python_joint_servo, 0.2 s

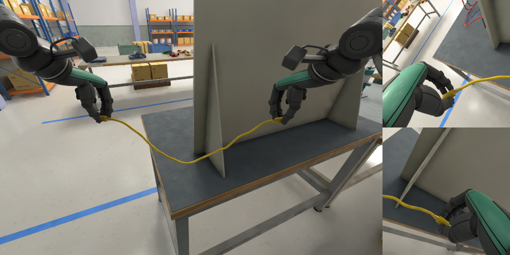R joints 67 49 -29 114 59 -103 26, 499 -235 292, 1 -8 -100, 98 20 0, 9, tips 15 36 124, 23 60 125, 6 59 125, -10 43 56, -22 42 51. L joints 93 64 -62 112 76 -85 36, 502 233 296, 0 1 -100, -99 16 0, 9, tips 15 -35 124, 24 -58 126, 6 -59 125, -10 -42 56, -22 -41 51. Torso joints 274. Base. Head 0 28. Camera 132 -1 498, 84 0 -54, 0 -100 0
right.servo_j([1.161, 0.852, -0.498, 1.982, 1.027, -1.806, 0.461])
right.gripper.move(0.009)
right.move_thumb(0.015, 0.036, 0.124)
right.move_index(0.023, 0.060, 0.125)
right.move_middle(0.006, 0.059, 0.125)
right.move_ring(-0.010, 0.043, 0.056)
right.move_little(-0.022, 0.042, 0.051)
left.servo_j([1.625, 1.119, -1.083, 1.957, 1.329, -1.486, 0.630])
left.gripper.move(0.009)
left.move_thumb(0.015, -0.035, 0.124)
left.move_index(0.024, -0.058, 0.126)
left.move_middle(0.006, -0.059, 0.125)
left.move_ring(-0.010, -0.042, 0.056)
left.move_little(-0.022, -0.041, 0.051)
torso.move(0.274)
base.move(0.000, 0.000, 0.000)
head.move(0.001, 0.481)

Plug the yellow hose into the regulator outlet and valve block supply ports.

right.servo_j([1.165, 0.848, -0.502, 1.981, 1.025, -1.809, 0.463])
right.gripper.move(0.000)
right.move_thumb(0.017, 0.054, 0.117)
right.move_index(0.022, 0.050, 0.121)
right.move_middle(0.006, 0.051, 0.121)
right.move_ring(-0.011, 0.043, 0.056)
left.servo_j([1.623, 1.123, -1.082, 1.957, 1.332, -1.483, 0.628])
left.gripper.move(0.000)
left.move_thumb(0.017, -0.053, 0.117)
left.move_index(0.022, -0.048, 0.122)
left.move_middle(0.006, -0.050, 0.121)
left.move_ring(-0.011, -0.042, 0.056)
left.move_little(-0.021, -0.041, 0.051)
base.move(0.000, 0.039, -0.047)
